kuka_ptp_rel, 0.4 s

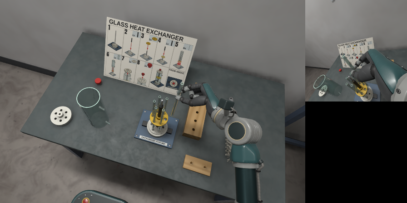R joints 33 73 -19 100 117 -52 30, 543 -254 347, 1 86 -50, 100 -1 0, 0, tips 15 36 124, 16 56 125, 6 45 63, -10 43 56, -22 42 51. Torso joints 665. Base. Camera 205 -235 918, 45 9 -89, 28 -96 4

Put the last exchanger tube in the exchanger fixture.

PTP_REL {A1 -3.40, A2 1.34, A3 0.07, A4 4.45, A5 -0.86, A6 4.36, A7 1.74}
